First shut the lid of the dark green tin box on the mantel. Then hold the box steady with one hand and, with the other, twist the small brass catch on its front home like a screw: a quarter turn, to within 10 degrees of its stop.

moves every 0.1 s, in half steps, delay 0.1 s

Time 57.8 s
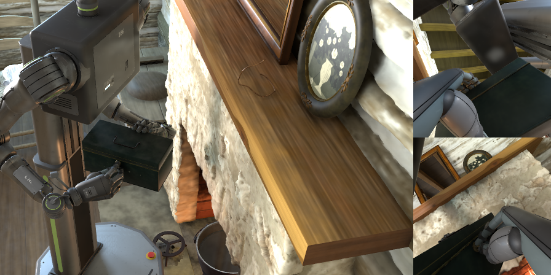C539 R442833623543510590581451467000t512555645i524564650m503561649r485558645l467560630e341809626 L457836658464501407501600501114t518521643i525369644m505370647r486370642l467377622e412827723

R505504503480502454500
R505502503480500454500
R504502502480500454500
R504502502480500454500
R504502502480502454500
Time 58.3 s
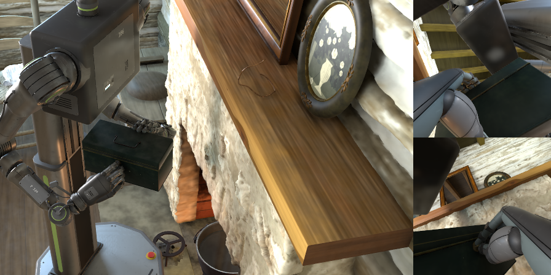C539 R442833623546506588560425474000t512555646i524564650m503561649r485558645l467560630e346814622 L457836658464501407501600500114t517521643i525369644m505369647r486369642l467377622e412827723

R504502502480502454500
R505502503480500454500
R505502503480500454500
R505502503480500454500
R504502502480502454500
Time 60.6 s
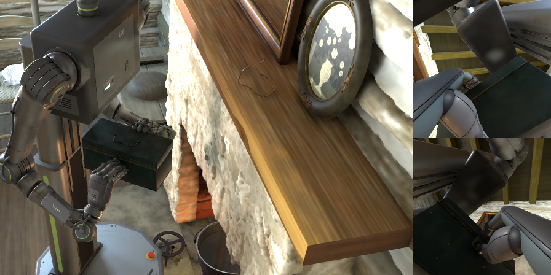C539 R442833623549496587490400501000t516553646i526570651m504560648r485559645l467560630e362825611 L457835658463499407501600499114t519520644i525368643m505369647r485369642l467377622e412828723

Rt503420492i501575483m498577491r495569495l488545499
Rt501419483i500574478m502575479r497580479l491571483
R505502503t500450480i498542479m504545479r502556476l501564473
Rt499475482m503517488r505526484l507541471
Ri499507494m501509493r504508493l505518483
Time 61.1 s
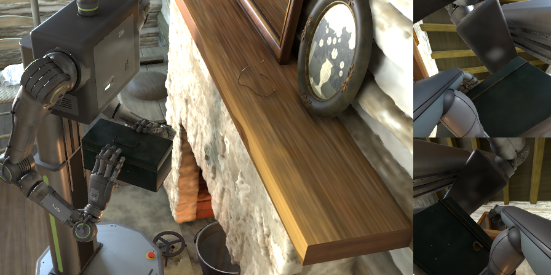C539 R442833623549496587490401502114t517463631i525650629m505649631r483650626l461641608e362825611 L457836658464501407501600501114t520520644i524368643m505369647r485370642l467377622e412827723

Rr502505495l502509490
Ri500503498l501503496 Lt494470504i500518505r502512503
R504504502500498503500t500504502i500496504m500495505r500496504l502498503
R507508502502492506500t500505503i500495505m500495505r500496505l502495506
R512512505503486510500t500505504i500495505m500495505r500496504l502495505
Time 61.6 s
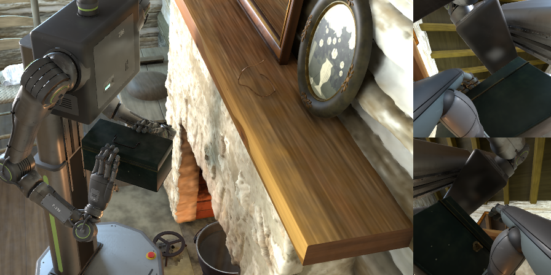C539 R442833624548497588491400501114t518460628i525651629m505650631r485651626l464646603e362826611 L457836658464501407501600501114t520520644i525368644m505369647r486370642l467377622e412827723

R519516513506480513500t500504505i500495504m500496503r500496504l501497503
R522516523506480513500t500502502i500498501m500499501r500497503 Lt493470504
R522512529505484512500t501509505i500495503m500496501
R519508529t500501502i500499501m500499501
R514506522t500504502i500498501m500499501
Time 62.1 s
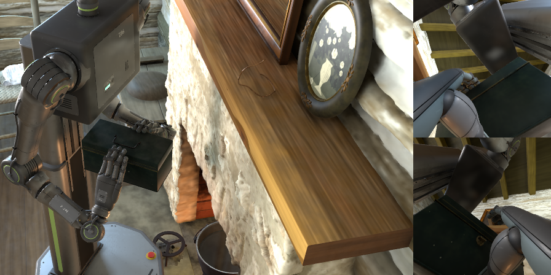C539 R445835628538497593499400497114t518468634i525645633m505646634r485647630l465643606e369828613 L457836658464501407501600501114t519520643i525368644m505369647r486370642l467377622e412827723

R510504515t500507504i500496502m500498501
R505504509500498500500t500498500i500501500m499500500
R504502505t500500501i501500500m499500500r500495504l501497503
Rt500495498i501503499m500502500r500499500l500500501
Rr500501499
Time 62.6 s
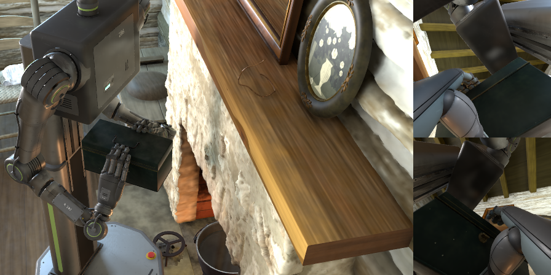C539 R446836630537497593499400497114t518467635i525644634m504646634r485644632l466642607e370828615 L457836658464501407501600501114t518520643i525368644m505369647r486370642l467377622e412827723

hold
Rt500501500i500499501m500498501r500498502l500499501
Rt500506503i500495504m500494504r500495504l501496504
Rt500505503i500495504r500495504
Rt500502502i500495504m500495504r500495504l501496504
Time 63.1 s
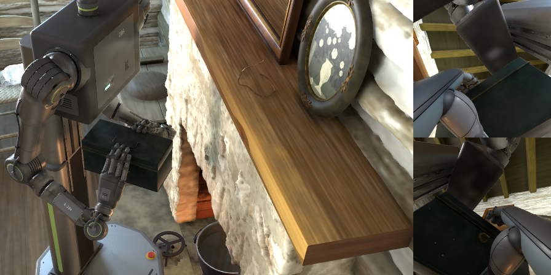C539 R446836630537497593499400497114t518468635i525642637m505642638r485642634l466639610e370828615 L457836658464501407501600501114t518520643i525368644m505369647r486370642l467377622e412827723

Rt500496498i500495504m500496504r500495504l500496504
Ri500495504m500496504r500495504l500495504
Ri500494504m500495504r500495504l500495504
Ri500494504m500494504r500494503l500495504
Ri500494503m500494503r500494503l500495504
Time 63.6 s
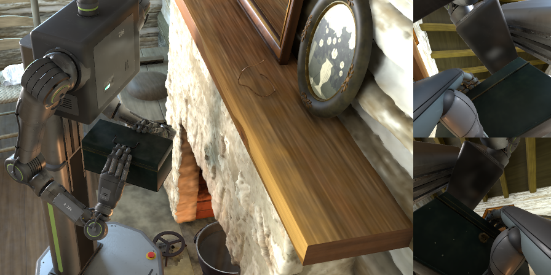C539 R446836630537497593499400497114t518464634i525634643m505635644r485634640l467632616e370828615 L457836658464501407501600501114t518520643i525368644m505369647r486370642l467377622e412827723

Ri500494503m500494503r500494503l500495503
Ri500498501m500495503l500496503
Ri500501500m500495503r500496503l500495503
Rm500495502r500496502l500495503
Rm500499500r500495501l500495503
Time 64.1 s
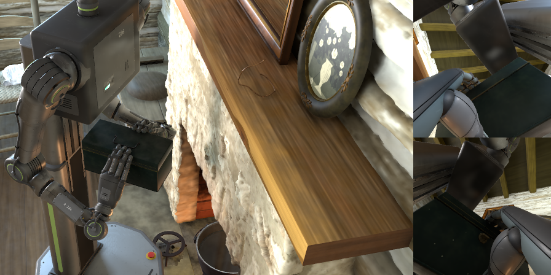C539 R446835630537497593499400497114t518464634i525632644m505627648r485627644l467624622e370828615 L457836658464501407501600501114t518521643i525369644m505369647r486370642l467377622e412827723

Rt500507504i500494502m500497500r500498500l500498501
Rt500519510i499487504m500494501r500498501
Rt501530513i499481505m500489501r500494502
Rt501531511i499480504m500488501r500494501
Rt501530509i499479505m500485502r500493502
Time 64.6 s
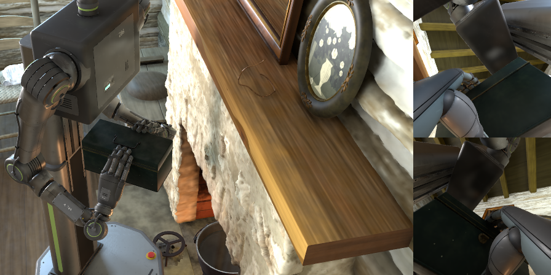C539 R446836629537497593499400497114t519473640i525627646m505626648r485626644l467622623e370828614 L457836658464502407501600502114t519521643i525369644m505370647r486370642l467377622e412827723

Rt499530508m500484502l500499501
Ri500478505
Rt497527507r501491502
hold
Rt496527506r500490502
hold
Rt495526506 Lt496485504i500508503m501509502r501506502l500499500
Lt499500500i500501500m500500501r500501500
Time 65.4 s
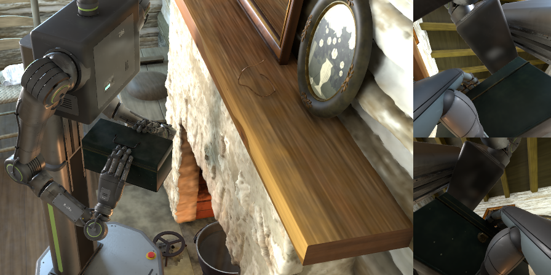C539 R446836629536498593499400498114t520474642i525628645m505627649r485626644l467621624e370828614 L457836658463502407501600501114t519521643i525368644m505369647r485370643l467376622e412827723

Lt500500499i500499500m500499500r500499500
Rt494524506i499476506m500482502r501490502 Lt500499500i500499499m500499499r500499499
Lt500499500i500499499r500499499l500499499
Lt499500500i500499499m500499499r500498499l500498499
Rt493523505i500476505m501483501 Lt500503497i500495496m500495496r500495497l500495497
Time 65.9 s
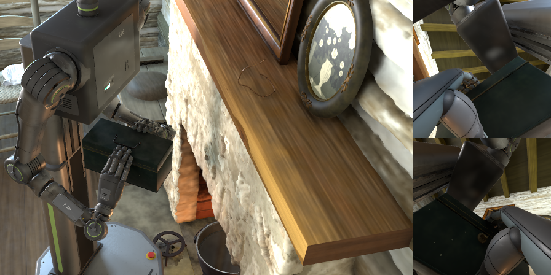C539 R446836629536497593499400497114t520473641i525628646m505626649r485626644l467621624e370828614 L457835658464501407501600500114t518524642i525367642m505368646r485368641l467375621e412827723

Lt500506494i500491494m500491493r500492494l500490492
L501504502t503509492i500489491m500490491r500490492l500487489
Lt498513490i500489491m500490491r500490492
Rt493522505 Lt497513490i500494495r500493494l499493494
Lt499505496i500498499
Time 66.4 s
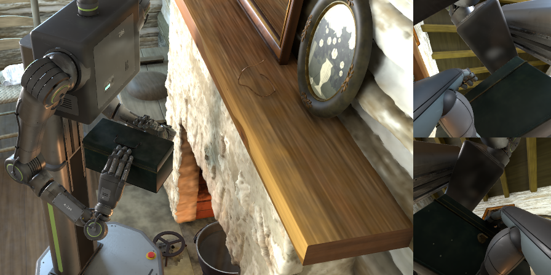C539 R446836630537498593500400498114t519473641i526627646m505626649r485626644l467621624e370828614 L457835658464500407500600500114t517539631i525352631m505354634r485355631l467363612e412827723

Rt493521505r500490502 L503504500t501497503i500501502l499495496
Lt501498503i500502502l499495495
L503506500t501499501l499496496
Lt500499500
L503506503t500499501
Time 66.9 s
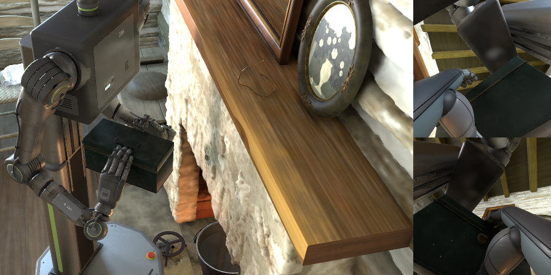C539 R446836630537498593500400498114t518473641i526627646m505626649r485626644l467621624e370828614 L457836658464500407500600500114t518536633i525354633m505353634r485353630l465357606e412828723

L503506503
hold
L503506500
Rt495521505i499477505m501483502r501489503 L504506502
L504508505
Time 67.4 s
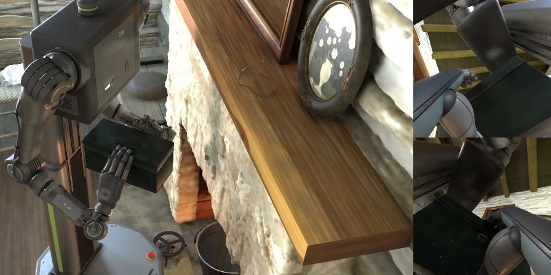C539 R446836630537498593500400498114t518473641i526627646m505626649r485626644l467621624e370828614 L457836658464500407500600500114t518536634i525354633m505353634r485353630l465357606e412828723

L507508515
L513506528
L517504535
L518504537
L513504528
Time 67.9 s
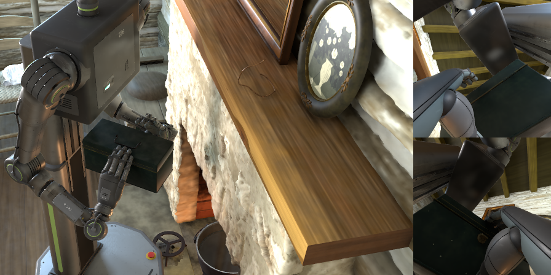C539 R446836630537498593500400498114t518472641i526626646m505625649r486625645l467621624e370828614 L459837663464500407501600500114t518536634i525354633m505353634r485353630l465357606e415828728

L509502516
L504502507
hold
Rt496521505i499476505r500488502
hold
R503500500
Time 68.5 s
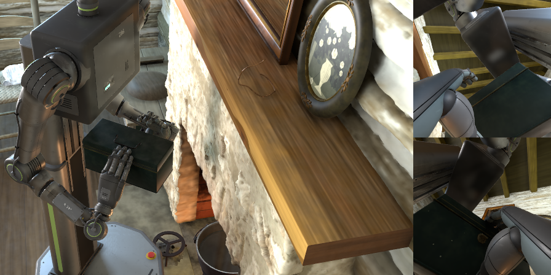C539 R446836630537498593500400498114t519472641i526626646m505625650r485625645l467621624e370828614 L460837665464500407501600500114t518536634i525354633m505353634r485353630l465357606e415828730

R506498495503502500500
R508494488
R515490474503506500500
R522484461500508500500
R530476443500512500500
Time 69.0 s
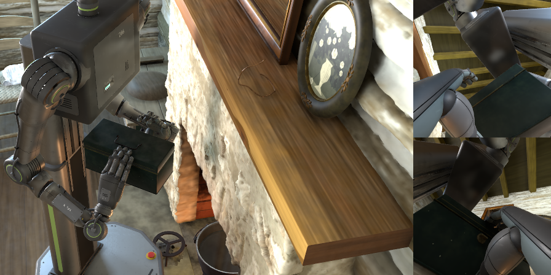C539 R447835627538498592500400497114t520472641i526626647m505625650r485624645l467621624e369828611 L460837665464500407500600500114t518536634i525354633m505353634r485353630l465357606e415828730

R537466429502514499500
R544458413503516500500
R549450400503518500500
R552444391503520500500t493522506i499477505r501489502
R555440388502522499500
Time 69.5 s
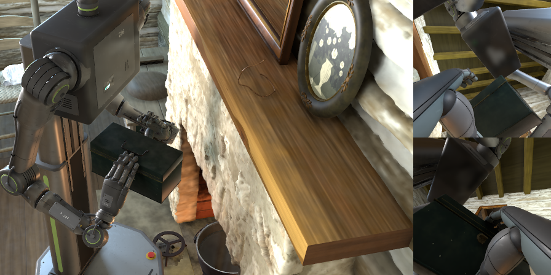C539 R455827610547499588500400498114t520472641i526626647m505625650r485624645l467621624e368829595 L460837665464500407500600500114t518536634i525354633m505353634r485353630l465357606e415828730

R555436385502522499500
R555432388502522499500
R555430388502522499500
R553426389502522499500
R550424392502520499500
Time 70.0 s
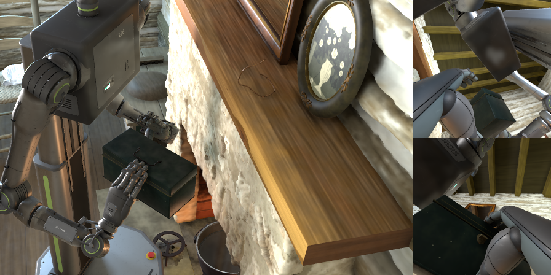C539 R467814586560500580500400499114t519471640i526625647m505624650r486624645l467621624e367826571 L460837665464500407500600500114t518536634i525354633m505353634r485353630l465357606e415828730

R549420393502520499500
R550416395502520499500
R548414396502520499500
R548412399503518497500
R548410402503516497500
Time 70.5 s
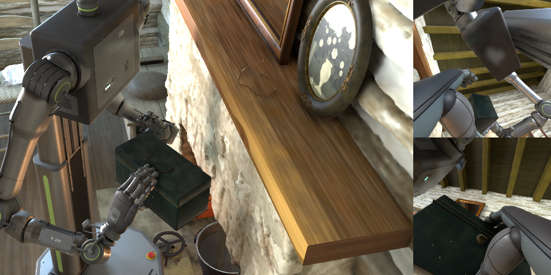C539 R476797563570501572501400500114t519471640i526625647m505624650r486624645l467621624e367818547 L460837665464500407500600500114t518536634i525354633m505353634r485353630l465357606e415828730

R549406403503516497500
R549406403500516497500
R548404405500516497500
R549404406502516496500
R550402408503516497500
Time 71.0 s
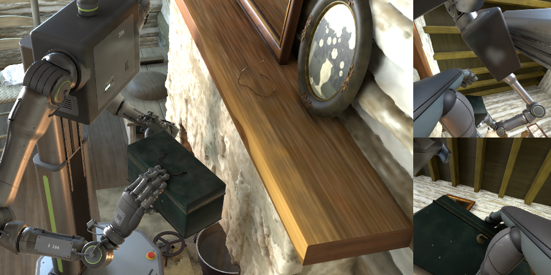C539 R485778542577501564500400501114t519471640i526625647m505624650r486624645l467621624e371804525 L460837665464500407500600500114t518536634i525354633m505353634r485353630l465357606e415828730

R549400409503514497500
R547398410503514497500
R547396413503514497500
R545394414503514497500t495523506m501485501
R544392416500512497500
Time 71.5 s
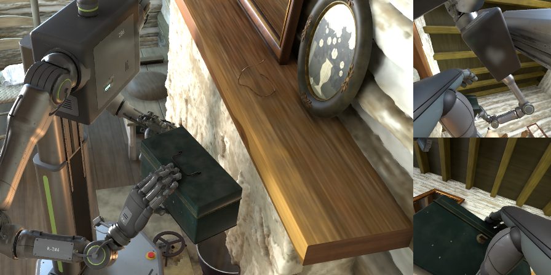C539 R494757523582500557500400500114t519471640i526625647m505624650r486624645l467621624e376787508 L460837665464500407500600500114t518536634i525354633m505353634r485353630l465357606e415828730

R544390416500510497500
R544390416500508497500
R545390414
R547390416502504496500
R551392415
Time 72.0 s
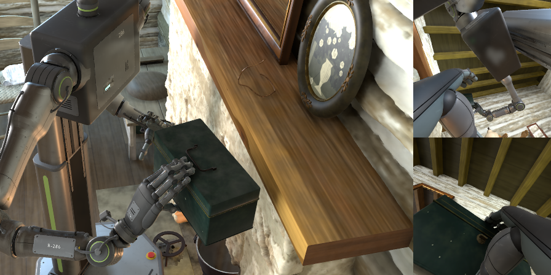C539 R503735505585501552501400500114t519471640i526625647m505624650r486624645l467621624e385770497 L460837665464500407500600500114t518536634i525354633m505353634r485353630l465357606e415828730

R555394414
R564400414
R574406414
R590420421
R607434428
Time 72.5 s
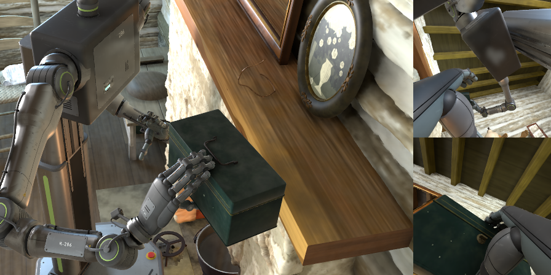C539 R514715487585500552500400500114t519471640i526625647m505624650r486624645l467621624e406764491 L460837665464500407500600500114t518536634i525354633m505353634r485353630l465357606e415828730

R624456442
R633474456502504499500
R633492471502506499500
R625504483
R609512492502506499500
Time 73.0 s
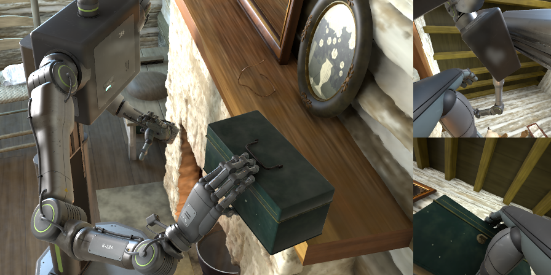C539 R538708477586500551500400500114t519471640i526625647m505624650r486624645l467621624e438762495 L460837665464500407500600500114t518536634i525354633m505353634r485353630l465357606e415828730

R592516498
R578518499502506499500
R568518503
R562520505
R558524506502504499500
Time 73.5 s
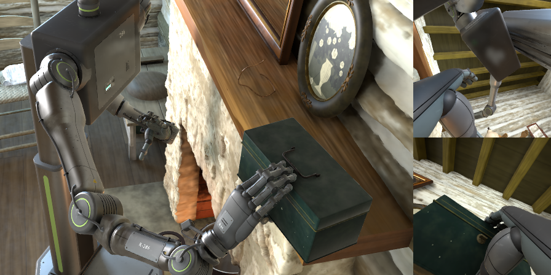C539 R555711476587500549500400500114t519471640i526625647m505624650r486624645l467621624e455759500 L460837665464500407500600500114t518536634i525354633m505353634r485353630l465357606e415828730

R551528507500504500500
R541530508
R528528505
R518524503500500500500
R510518502
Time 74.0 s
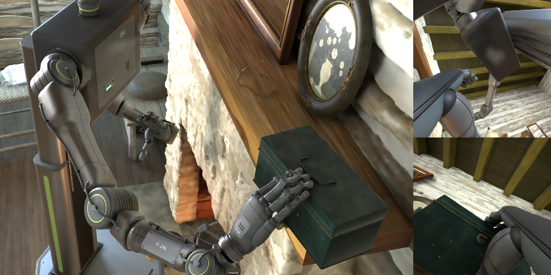C539 R563717477588500547500400500114t519471640i526625647m505624650r486624645l467621624e461758504 L460837665464500407500600500114t518536634i525354633m505353634r485353630l465357606e415828730

R508514501
hold
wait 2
R506502500500500500500
hold
hold
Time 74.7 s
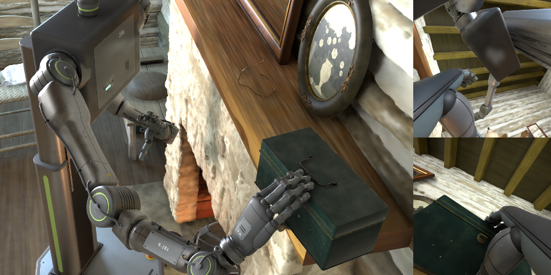C539 R563717477588500548500400501114t518472641i526627647m505625650r485625645l467621624e462758504 L460837665464500407500600500114t518536634i525354633m505353634r485353630l465357606e415828730

hold
R504500502t496522505i498475504
hold
hold
hold
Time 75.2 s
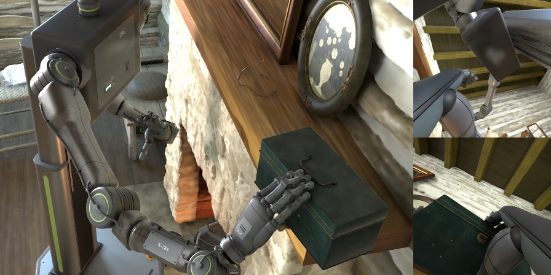C539 R564717478588500547500400501114t519473641i525626646m505625650r485625645l467621624e462758504 L460837665464500407500600500114t518536634i525354633m505353634r485353630l465357606e415828730

R504500502
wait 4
R504504499t498515505i499487503m501491501r500494502
R506510498t500501500i500499500m500499500r500499500
R507512496501500502500t500499500i500501500m500501500r500501500l500501500
Rt500500499r500500499l500501499
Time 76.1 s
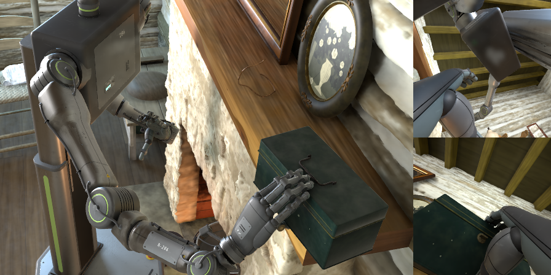C539 R563717478588500548500400501114t519471640i526628645m505627649r485626644l467621624e462758504 L460837665464500407500600500114t518536634i525354633m505353634r485353630l465357606e415828730

R507512496t500500499i500499500m500500499r500500499l500502499
Rt500499499i500499500m500500499r500500499l499504497
Rt500496496i500502497m500503497r500504498l500506496
Rt499497497i499508494m500510492r500509494l499515489
Rt499497496i499513489m500511490r500514490l499520484
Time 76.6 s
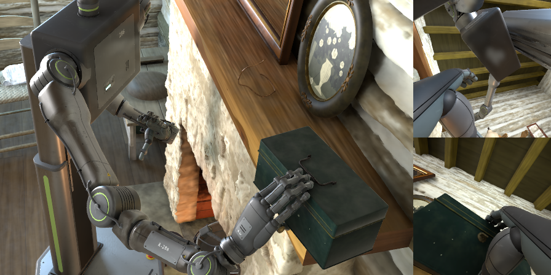C539 R564718478588501548500400501114t519468638i526632643m505631647r485631642l468622623e462758504 L460837665464500407500600500114t518536634i525354633m505353634r485353630l465357606e415828730

Rt499495496i499516488m500513489r500514489l499515488
Rt500496497i500510493m500510493l498511490
Rt500498499i500503499m500505497
Ri500499502r500502499
Ri500498502
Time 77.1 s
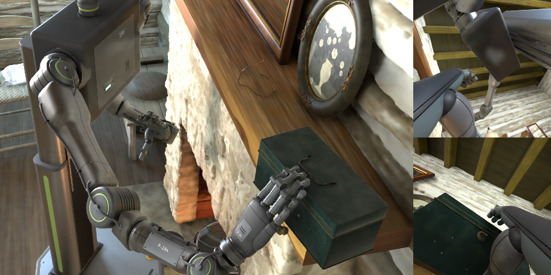C539 R564718477588501547500400500114t518464633i525647632m505646634r485646630l466643607e462759504 L460837665464500407500600500114t518536634i525354633m505353634r485353630l465357606e415828730

hold
Rt500501500
Rt500501500
hold
hold
R506504500
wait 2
R502504496
R492504494
